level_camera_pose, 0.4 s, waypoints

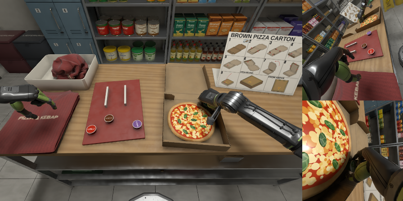R 293 560 462, 38 87 32, -65 0 76, 33, tips 15 13 124, 15 79 125, 6 43 73, -10 40 63, -22 39 58. L -404 421 320, 16 98 9, -85 18 -50, 39, tips 18 -8 124, 21 -81 126, 7 -44 74, -10 -41 66, -21 -39 60. Base. Head 0 49. Camera 577, 0 75 66, 100 0 0
R573640366538587532435500576033t500500500i500500500m500500500r500500500l500500500 L399605330516598509415518450039t500500500i500500500m500500500r500500500l500500500 B500500500 E500500

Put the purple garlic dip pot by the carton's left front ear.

R573634366538587532435500576032t500501500i500501500r500500503l500500502 L399605330515598510415518450040 E501499
